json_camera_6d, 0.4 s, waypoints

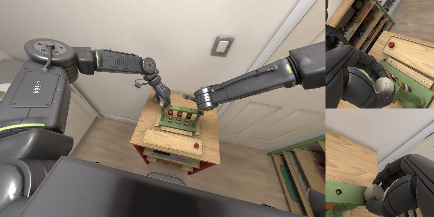R 201 7 560, 0 59 81, 66 -61 45, 21, tips 13 23 104, 19 57 105, 5 56 105, -8 34 50, -18 34 45. L -2 -30 588, -1 58 82, -83 -46 31, 21, tips 11 -22 104, 20 -55 105, 6 -56 105, -8 -33 50, -18 -33 45. Base. Head 12 54. Camera 1468, 0 -58 -81
{"right": {"position": [0.201, 0.007, 0.560], "rotation": [-0.753, -0.532, 0.388, 0.658, -0.607, 0.445], "gripper": 0.021, "thumb": [0.013, 0.023, 0.104], "index": [0.019, 0.057, 0.105], "middle": [0.005, 0.056, 0.105], "ring": [-0.008, 0.034, 0.050], "little": [-0.018, 0.034, 0.045]}, "left": {"position": [-0.002, -0.030, 0.588], "rotation": [-0.556, 0.674, -0.486, -0.831, -0.460, 0.312], "gripper": 0.021, "thumb": [0.011, -0.022, 0.104], "index": [0.020, -0.055, 0.105], "middle": [0.006, -0.056, 0.105], "ring": [-0.008, -0.033, 0.050], "little": [-0.018, -0.033, 0.045]}, "base": [0.000, 0.000, 0.000], "head": [0.210, 0.944]}

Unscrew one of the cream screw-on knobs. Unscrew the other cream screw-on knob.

{"right": {"position": [0.201, 0.007, 0.560], "rotation": [-0.994, 0.081, -0.067, -0.105, -0.804, 0.586], "gripper": 0.006, "thumb": [0.014, 0.037, 0.100], "index": [0.019, 0.050, 0.103], "middle": [0.005, 0.048, 0.103], "ring": [-0.008, 0.036, 0.047], "little": [-0.018, 0.035, 0.043]}, "left": {"position": [0.000, -0.030, 0.588], "rotation": [0.241, 0.793, -0.560, -0.971, 0.193, -0.144], "gripper": 0.006, "thumb": [0.014, -0.036, 0.100], "index": [0.019, -0.047, 0.103], "middle": [0.005, -0.049, 0.102], "ring": [-0.008, -0.033, 0.049], "little": [-0.018, -0.034, 0.044]}, "base": [0.000, 0.000, 0.000], "head": [0.209, 0.944]}
